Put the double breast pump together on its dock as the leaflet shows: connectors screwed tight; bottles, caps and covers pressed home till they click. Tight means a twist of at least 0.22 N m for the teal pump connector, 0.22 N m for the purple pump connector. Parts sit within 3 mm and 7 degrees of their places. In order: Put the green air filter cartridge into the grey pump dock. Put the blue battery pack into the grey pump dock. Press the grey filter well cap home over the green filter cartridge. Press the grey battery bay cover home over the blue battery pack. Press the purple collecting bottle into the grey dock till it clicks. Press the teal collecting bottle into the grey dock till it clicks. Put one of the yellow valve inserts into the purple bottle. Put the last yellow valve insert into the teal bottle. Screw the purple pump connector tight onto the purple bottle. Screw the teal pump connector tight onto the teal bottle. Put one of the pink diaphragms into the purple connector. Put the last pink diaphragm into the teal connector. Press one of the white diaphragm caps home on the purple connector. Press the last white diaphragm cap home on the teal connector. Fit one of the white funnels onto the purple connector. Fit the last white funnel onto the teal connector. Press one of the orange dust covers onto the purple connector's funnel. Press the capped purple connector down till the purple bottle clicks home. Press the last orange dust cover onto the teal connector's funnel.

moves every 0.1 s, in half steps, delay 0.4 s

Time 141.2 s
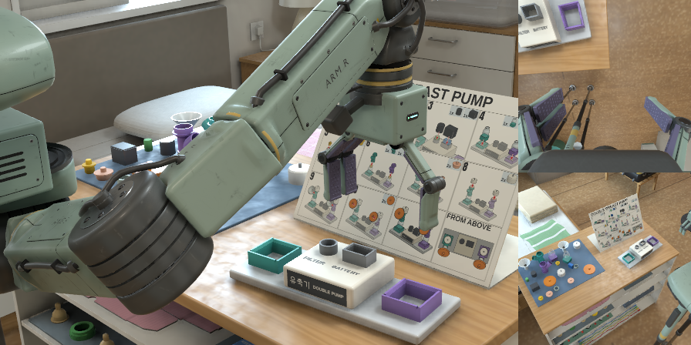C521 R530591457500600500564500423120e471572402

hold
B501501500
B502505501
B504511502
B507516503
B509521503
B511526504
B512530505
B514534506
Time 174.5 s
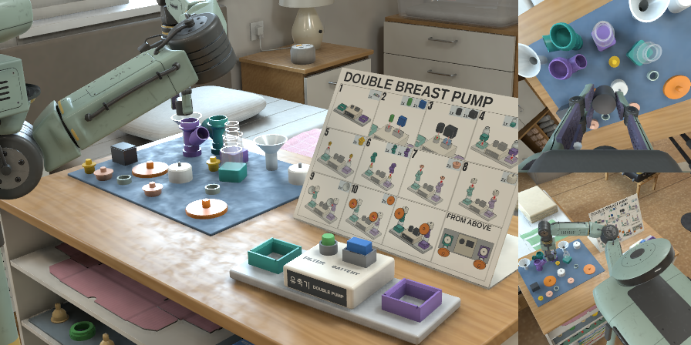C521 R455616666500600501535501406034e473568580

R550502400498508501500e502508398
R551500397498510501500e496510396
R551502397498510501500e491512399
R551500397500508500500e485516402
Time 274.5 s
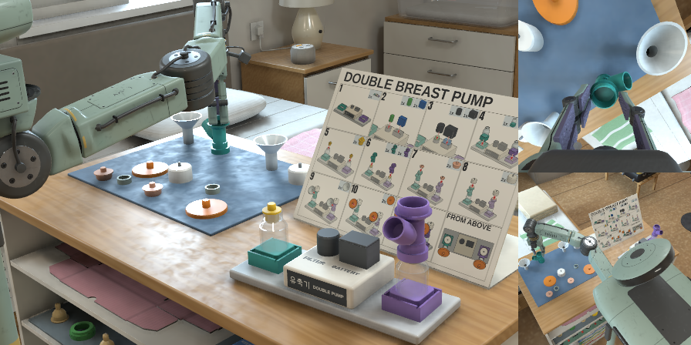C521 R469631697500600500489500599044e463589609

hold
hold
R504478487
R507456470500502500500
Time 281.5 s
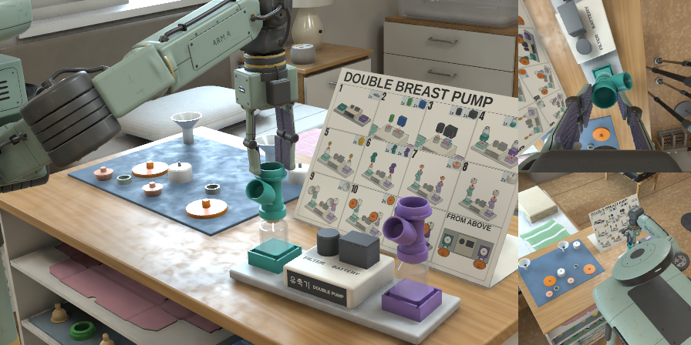C521 R499607546500600499409500459042e439568482

R500506500500536500500
R500506500500514500500
R500500500
R500498500500498500500
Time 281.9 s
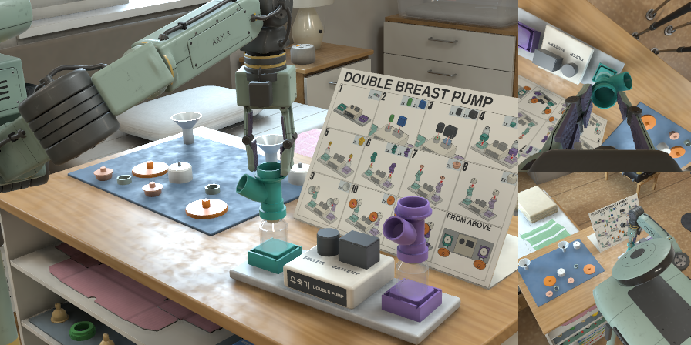C521 R499607547500600500404500529042e439567483

R501494502500486500500
R501492502502468499500
R500494500502438499500
R502498499500412500500e508518498
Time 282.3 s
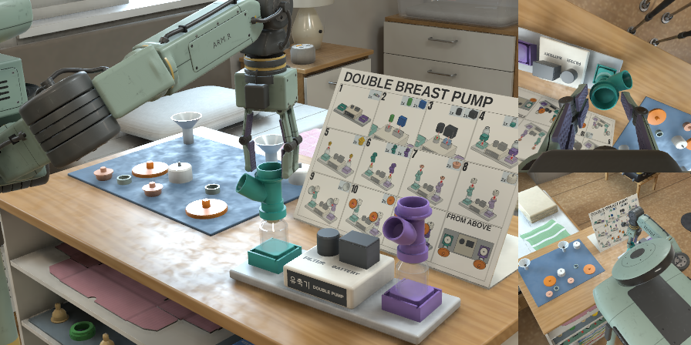C521 R499608547499600500408500540055e439568482

R500500500500396500500e505508502
R500500500500394500500e506510499
R500500500500394500500e502504499
R500502500499396498500e496492502
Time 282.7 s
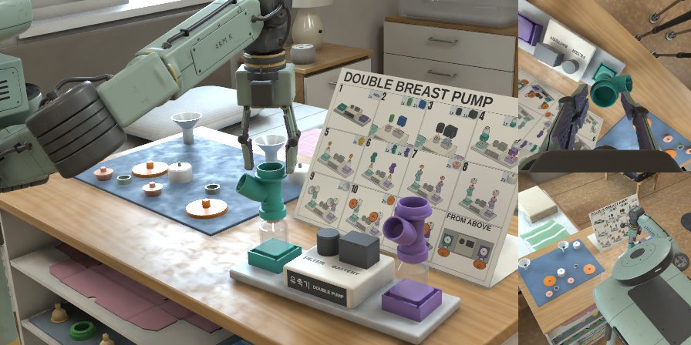C521 R499606547500600501400500507055e441571482

R500500500499396498500e498496501
R500500500500394500500e500498500
R500502500500394500500e503502501
R500500500500392500500e501498502
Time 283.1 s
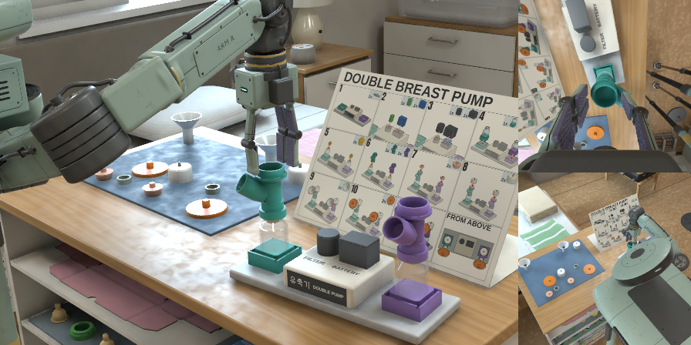C521 R499606547500600500424500435055e442572482

R500500500500394500500e503502501
R500500500500394500500e501498502
R500500500500394500500e500500500
R500500500499392498500e497498499
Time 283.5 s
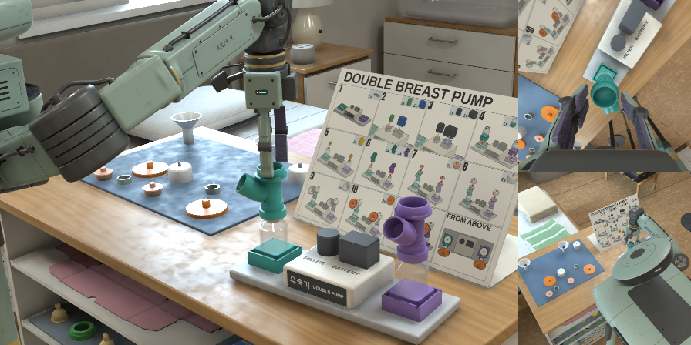C521 R499607547500600500492500400055e441572482

R500500500500394500500e502504499
R500500500500396500500e500500500
R500500500500394500500e502504499
R499500498499394498500e500500500
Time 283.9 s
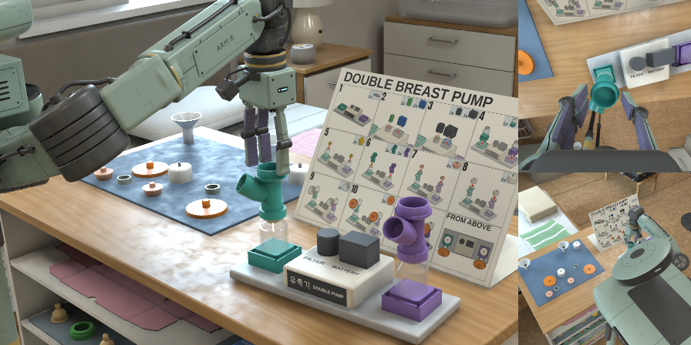C521 R499606547500600500565500424055e442572482

R500500500500392500500e500500500
R500500500500396500500e496490502
R500500500500396500500e501500502
R500500500500394500500e498498501
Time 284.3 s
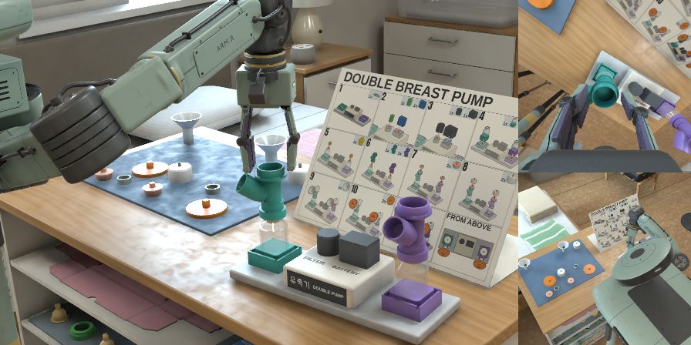C521 R499606547500600500600500492055e442572482

R500500500500394500500e504508500
R500500500500394500500e497496499
R500502500500394500500e502504499
R500500500500392500500e497496499
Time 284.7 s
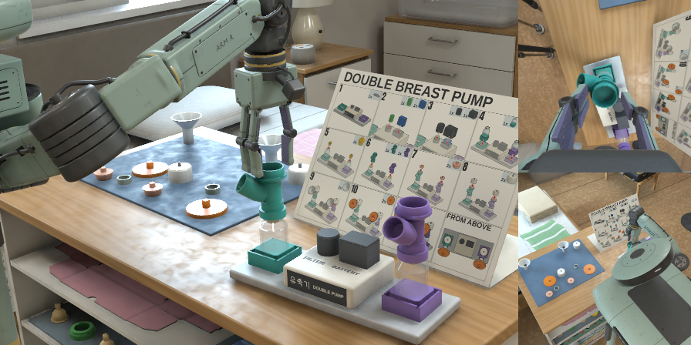C521 R499606547500600500577500564055e442572482

R500500500500396500500e502506499
R500500500500400500500e511522499
R500502500500424500500
R500504500500454500476
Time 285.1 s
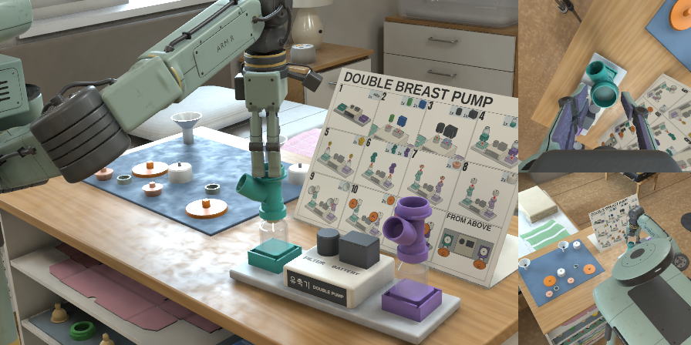C521 R499607547500600500509500600055e442572482

R500502500500478500500
hold
hold
hold
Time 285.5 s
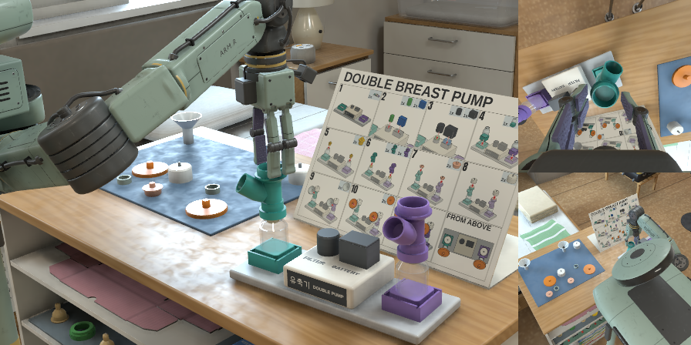C521 R499607546500600500449500586055e444576482

hold
hold
hold
hold
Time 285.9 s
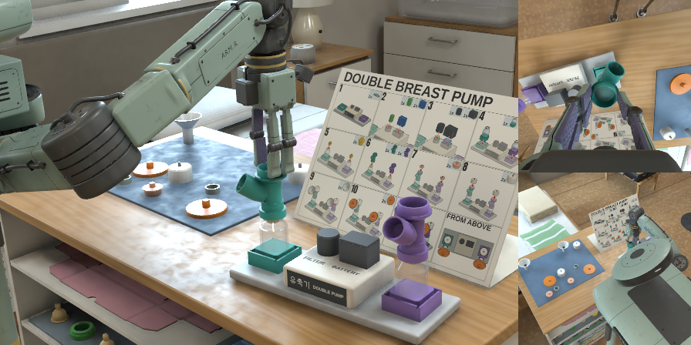C521 R499607547500600500443500582042e445577482

hold
hold
R500504500500522500500e493486499
R500504500500550500500
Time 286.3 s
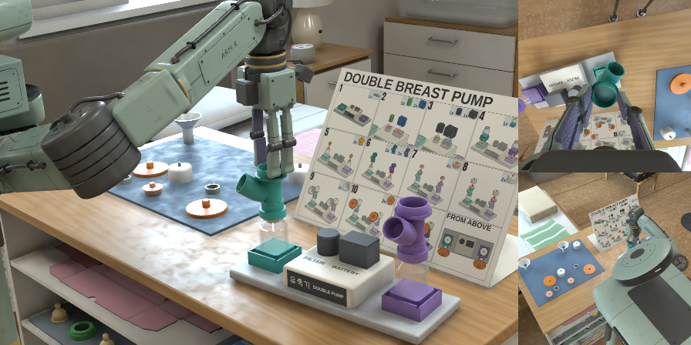C521 R499607547500600500444500583042e444577482

R500506500500576500500e484474499
R500506500500596500500e479464502
R500506500500606500500e475456504
R500506500500608500500e486474503
R500506500500606500500e496492500
